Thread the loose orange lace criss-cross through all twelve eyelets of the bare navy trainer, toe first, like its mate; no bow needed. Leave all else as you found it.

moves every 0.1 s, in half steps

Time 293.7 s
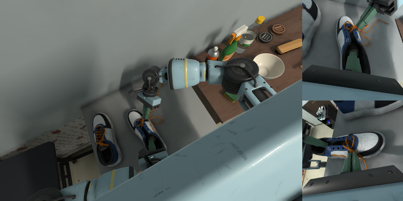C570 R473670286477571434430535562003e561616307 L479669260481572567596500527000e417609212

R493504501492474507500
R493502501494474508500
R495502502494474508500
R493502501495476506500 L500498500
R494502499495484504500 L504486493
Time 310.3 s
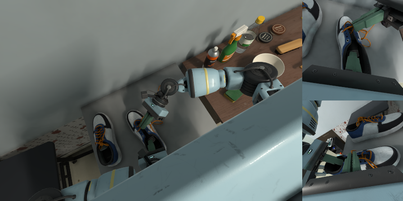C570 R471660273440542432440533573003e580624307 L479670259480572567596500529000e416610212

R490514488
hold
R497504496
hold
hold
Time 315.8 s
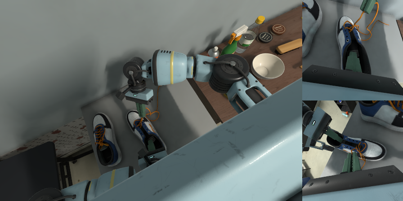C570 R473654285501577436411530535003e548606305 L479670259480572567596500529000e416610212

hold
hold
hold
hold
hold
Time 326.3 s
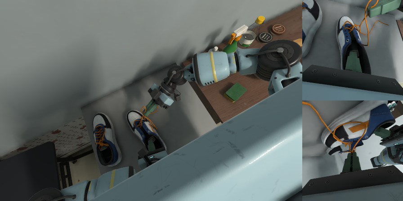C570 R475655287432540438553469421003e583603311 L479669259480572567596500529000e416610212

R493502492494512499500
hold
hold
hold
hold
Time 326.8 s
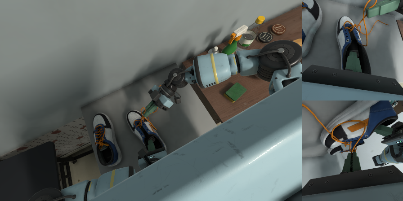C570 R474655286429538441549466419003e584604311 L479670259480572567596500529000e416610212

hold
hold
R497502501
R494504499
R492506498
R492504498
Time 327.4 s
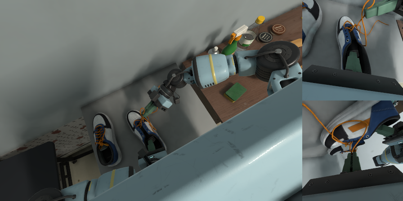C570 R473656286429538441549466419003e583605311 L479670259480572567596500529000e416610212

R496502500
hold
hold
hold
hold
hold
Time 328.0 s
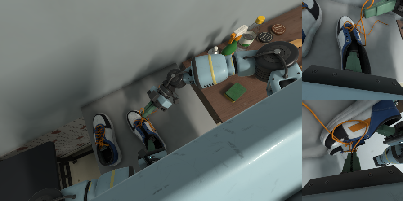C570 R472656286429538441549466419003e582605311 L479670259480572567596500529000e416610212

R501504498
R499506497
R498508495
R497508492
R497508492
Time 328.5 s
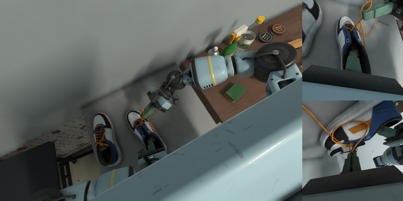C570 R472657285429538441549466419003e582606311 L479670259480572567596500529000e416610212

R499508493
R500510496502494501500
R502510496503488504500
R502510501504480509500
R502510505507474513500
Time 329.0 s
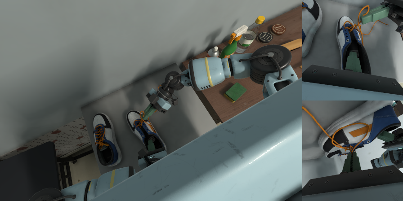C570 R472660284433537436557470423003e580609311 L479670259480572567596500529000e416610212

R501512507509472514500
R501512507507472513500
R500512504506472514500
R495510504506472514500
R495510502507472513500
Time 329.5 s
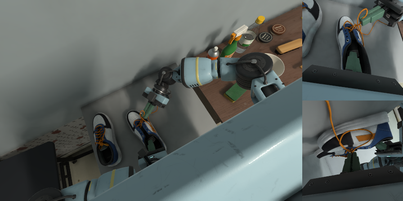C570 R472663286447534422578483439003e570614310 L479670259480572567596500529000e416610212

R494508499505474512500
R494508495503484508500
R494506495
R497502496
hold
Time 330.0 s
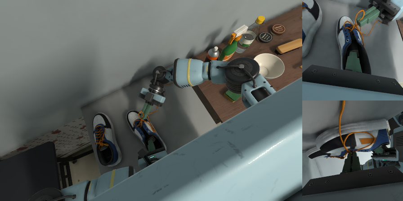C570 R471664285455533417585490449003e564617308 L479670259480572567596500529000e416610212

hold
hold
hold
R499500497499500497500
R498500495
R497498492497502496500
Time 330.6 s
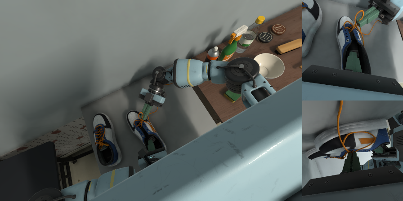C570 R471664284455533417585488449003e564617308 L479670259480572567596500529000e416610212

R497498492497502496500
hold
hold
hold
hold
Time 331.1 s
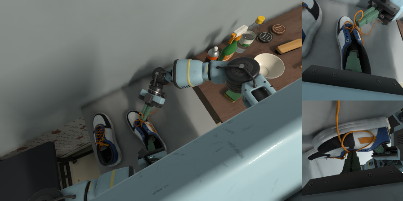C570 R470664283455533417585487448003e564617308 L479670259480572567596500529000e416610212

hold
R500502500501502498500
R503500499501506498500
R504498497502512496500
R505498496505516496500
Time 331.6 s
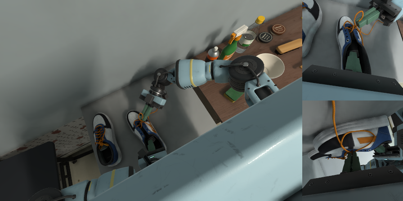C570 R471664283451534420582486444003e567616309 L479670259480572567596500529000e416610212

R505500496505516496500
R502500496503516495500
R499500497501516494500
R497498496501518494500
R498500495499516493500
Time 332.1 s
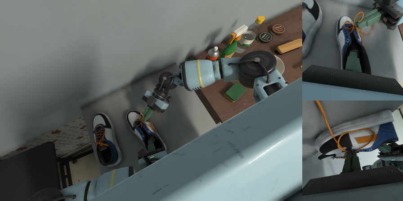C570 R471664282442539429572483432003e573612310 L479670259480572567596500529000e416610212

R499500497500510496500
R498500499
hold
hold
hold
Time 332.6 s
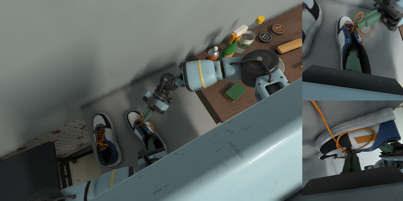C570 R471664281439540431568482429003e575611310 L479670259480572567596500529000e416610212

R500498500492506489500
R502498501486514479500
R502498501484516474500
R503498504484516474500
R501498503483516476500
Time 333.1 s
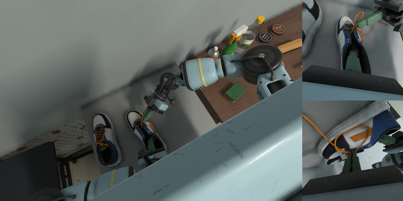C570 R471664282439544434553460425003e574607311 L479670259480572567596500529000e416610212

R502500501483516476500
R501500503482514475500
R503500504482514475500
R503500504483514476500
R501498503484514478500
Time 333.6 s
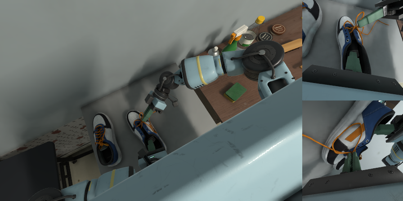C570 R472664282441547434532438428003e572602311 L479670259480572567596500529000e416610212

R501500503489508486500
R501500503496502495500
hold
hold
hold
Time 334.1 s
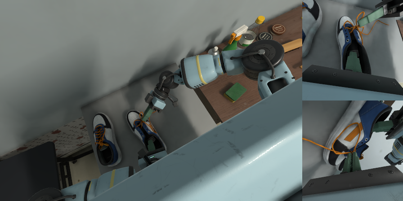C570 R472663283442547434527435429003e572601311 L479670259480572567596500529000e416610212

hold
R498502499500498500500
R496504500499496502500
R494504499499496502500
R494504499499496502500
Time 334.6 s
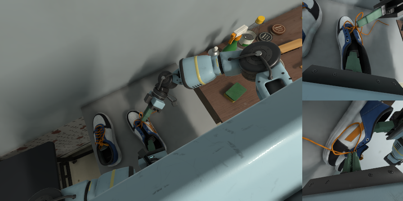C570 R471664283443546432530435430003e570602311 L479670259480572567596500529000e416610212

R495502497
R496502495
hold
R498500499
hold
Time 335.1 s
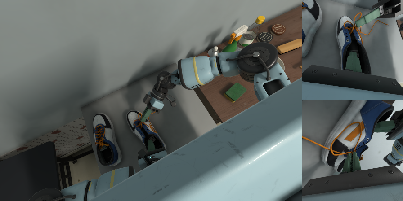C570 R470664282443546432531435431003e569603311 L479670259480572567596500529000e416610212

hold
hold
hold
R501500503501492503500
R503500504501486507500
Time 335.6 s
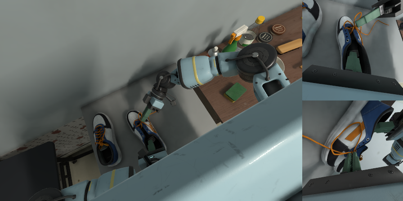C570 R470664283445545430534436432003e569603311 L479669259480572567596500529000e416610212

R500500504500484509500
R500500504500482509500
R498500504502482510500
R499502502502484510500
R499502502502484510500
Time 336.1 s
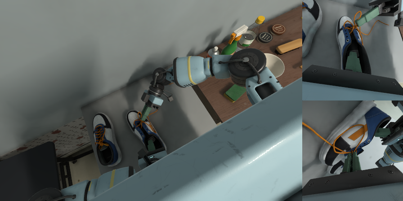C570 R470664284452541422550440438003e564608310 L479670259480572567596500529000e416610212

R497502501502486510500
R497500501502490505500
hold
R500500500500500500500
hold
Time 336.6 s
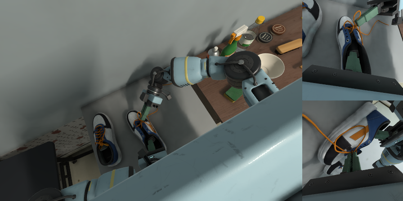C570 R470665284456540420556442440003e561609309 L479670259480572567596500529000e416610212

hold
hold
hold
R501500498498506495500
R501500498498514490500
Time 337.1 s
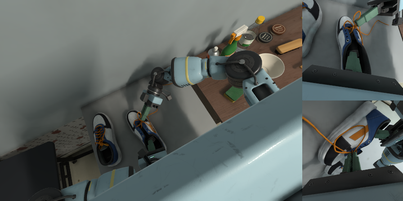C570 R470665283454541421552440439003e562609309 L479670259480572567596500529000e416610212

R502498496498514490500
R501500498497510492500e508484502
R497502496496506494500
R496500495
R497500496
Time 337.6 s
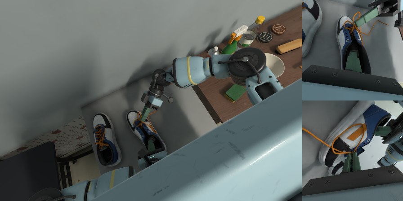C570 R470665282451542423545436437003e563606310 L479670259480572567596500529000e416610212

hold
hold
hold
hold
hold
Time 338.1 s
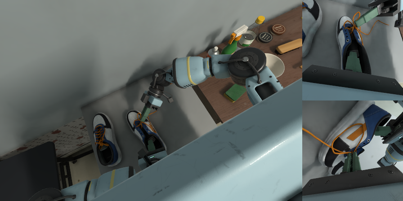C570 R469665282451542423545436437003e563606310 L479670259480572567596500529000e416610212

hold
R500500500500506496500
R501500498499512493500
R501500498499514493500
R501500498500512496500
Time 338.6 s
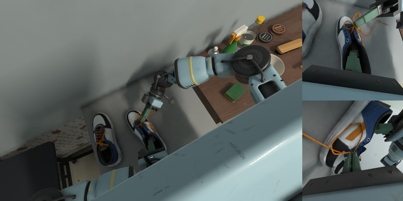C570 R470665282447544427537435434003e565605310 L479670259480572567596500529000e416610212

R500500500499508497500
hold
hold
hold
R502498501
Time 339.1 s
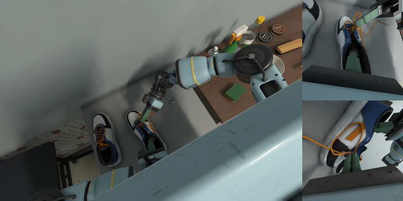C570 R470665282446544428535434433003e567604310 L479670259480572567596500529000e416610212

R504498502
R503498504
R503500504
hold
hold
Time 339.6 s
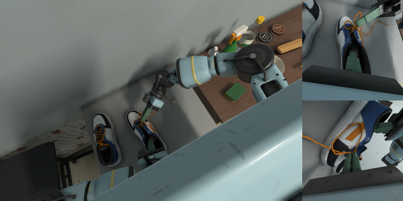C570 R470664283446544428535434433003e567604310 L479670259480572567596500529000e416610212

hold
hold
R500498500501504498500
R503498499502506496500
R504498497502508496500
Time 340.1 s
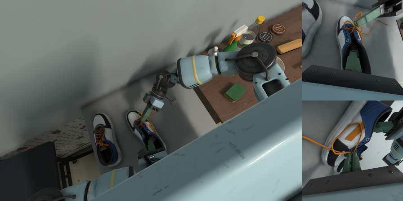C570 R470664283444545430532434432003e568603311 L479670259480572567596500529000e416610212

R504500497501508498500
R501500498501508498500
R500500500500508496500
hold
hold
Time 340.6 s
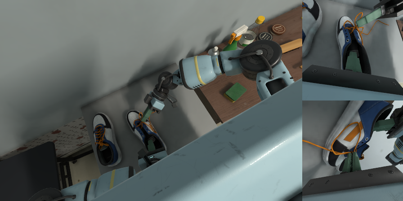C570 R471664282442547434526434430003e570601311 L479670259480572567596500529000e416610212

hold
hold
R503500499
R504498500
R502500501501496503500
R498502499502494505500
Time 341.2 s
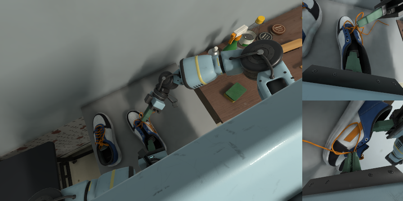C570 R471664282442547434527434430003e571601311 L479669259480572567596500529000e416610212

R495502497502494505500
R494502499503494504500
R496502498503494504500
R496502498503494504500
R496502498500494504500
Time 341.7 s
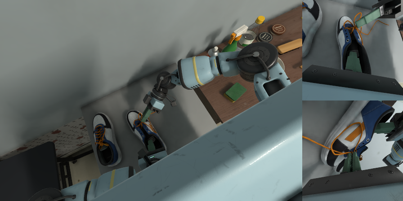C570 R470664282444546431534437430003e569603311 L479670259480572567596500529000e416610212

R495502497500494504500
R496502498501496503500
hold
hold
hold
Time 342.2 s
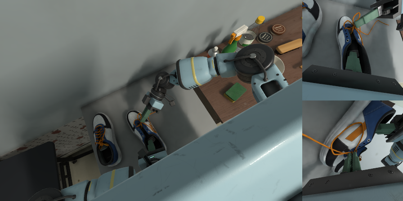C570 R469665282445545430537438431003e567604310 L479670259480572567596500529000e416610212

L504486493
L509472487
L514476482
L515490480
L512508486
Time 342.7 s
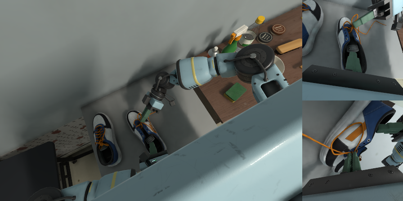C570 R469665282445545430537438431003e567604310 L481665256480572567596500529000e417609213

L506524492
L500530500
L495524506e500506500
L487522511
R500500500 L483516516
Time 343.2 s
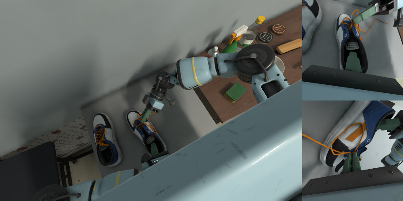C570 R470665282445545430537438431003e568604311 L481670257480571567596500529000e418611213

L483500516
L487484511
L495484506
hold
hold
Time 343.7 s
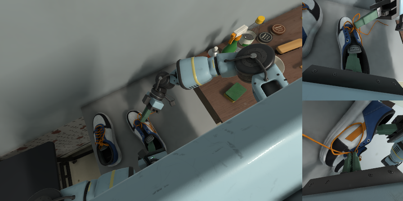C570 R470665282445545430537438431003e568604311 L479668259480572567596500529000e416610212

hold
hold
L504510497
R500500500500498500500 L505520496
R499500502501492503500 L505516496
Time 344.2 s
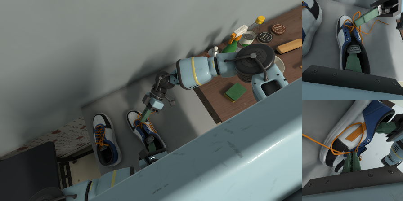C570 R470665282445545429537438431003e568604311 L479670259480572567596500529000e417611212

R499500506499488506500
R500500504498484508500
R500500504500484509500
R499500502501484507500
R500502500501486507500
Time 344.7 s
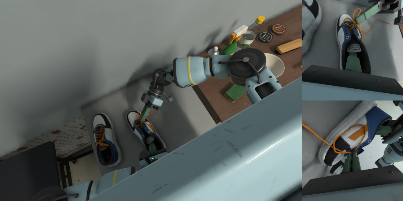C570 R470665283451541423549440437003e563608310 L480671258480572567596500529000e417612212

R496502498501488507500
R496502498502492505500
R497500496
R499500493501498503500 L497498501
L496490503
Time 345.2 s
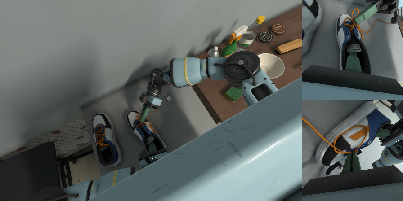C570 R469665282455540420556443440003e561609309 L480671258480572567596500529000e417612212

R499502497500500500500 L495484504e498482499
L498488504
hold
R500502500 L500500500
hold
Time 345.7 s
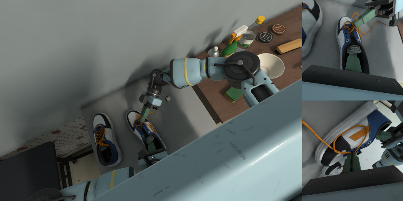C570 R469665282455540420557444440003e561609309 L479668259480572567596500529000e416609212

hold
hold
L501508498
L505514496
L509508487
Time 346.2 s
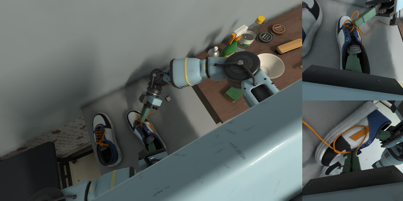C570 R469665282455540420557444440003e561609309 L479670259480572567596500529000e417611212

L514496482
L510486485
L504482493
L501476498
L499472502
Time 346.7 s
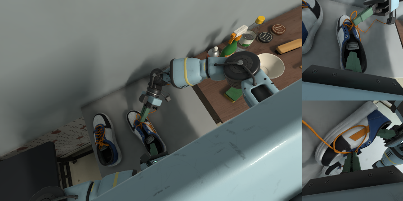C570 R469665282455540420557444440003e561609309 L481666256480572567596500529000e418610213

L493470510e494472499
L487474516
R500500500 L484492523
L483514525
L490526515
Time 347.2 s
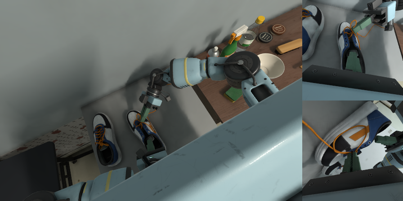C570 R469665282455540420557444440003e561609309 L478663260480572567596500529000e415606211

L498526504
R500500504 L503528495
R503500508499502497500 L505528491e507516504
R503498508497502496500 L505518494
R504498506497502496500
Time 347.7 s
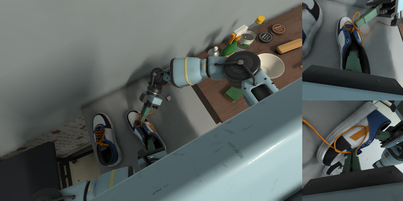C570 R469665283455540420556442440003e561609309 L478669260480572567596500529000e416610211

R503498504499502497500
R502498501498506495500
R501498498497512492500
R502500496498514490500
R502500496499512493500
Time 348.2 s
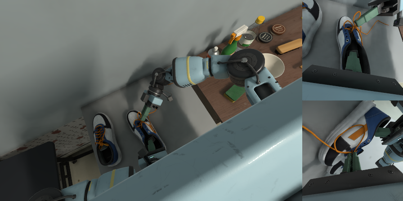C570 R470665283452541423547438437003e564607310 L479669260480572567596500529000e416610212

R500500496
R497502496501502498500
R496502495501502498500
hold
R499500497
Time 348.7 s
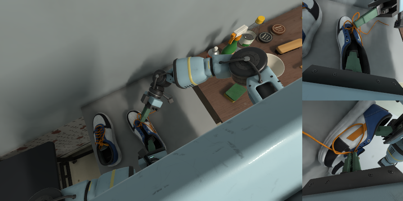C570 R469665282450543424544437436003e564606310 L479669259480572567596500529000e416610212

hold
hold
hold
hold
L504486493
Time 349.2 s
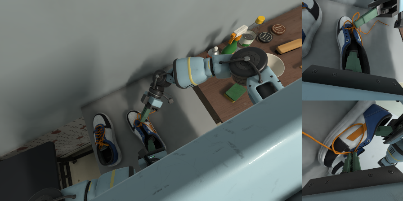C570 R469665282450543424544437436003e564606310 L479669259480572567596500529000e416610212

L509474487
L514476482
L514490482
L510510485
L505524491
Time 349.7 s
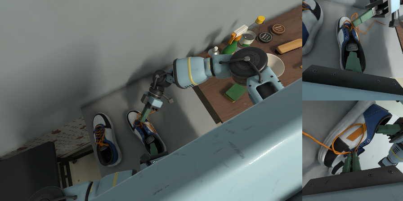C570 R469665282450543425544437436003e564606310 L482666255480572567596500529000e418610213

L500528500
L496524507e501506498
L489520512e497498496
L485514517
L483498516
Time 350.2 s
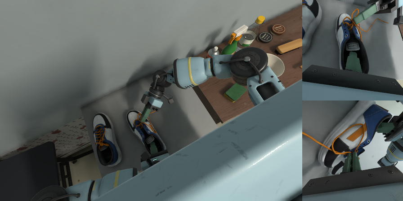C570 R470665282450543424544437436003e564607310 L481670257480572567596500529000e418612213

L487482511
R500498500 L497482505
L501494503
hold
hold
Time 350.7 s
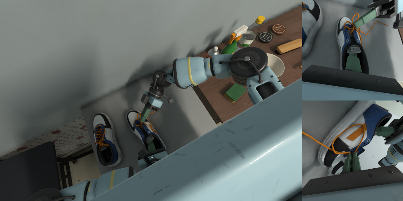C570 R469665282450543425544437436003e564606310 L479668259480572567596500529000e416610212

hold
L502510496
L503520495
R501500498501506498500 L505516496
R503498499500512496500
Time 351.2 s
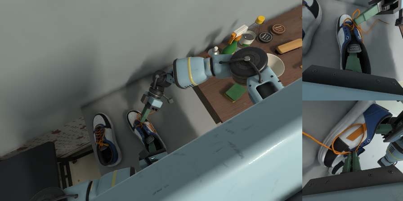C570 R469665282450543425543437435003e565606310 L479671258480572567596500529000e417612212

R504498500501514494500 L500500500
R504498500501514494500
R504498500498514495500
R504498502498512495500
R504500502498510495500
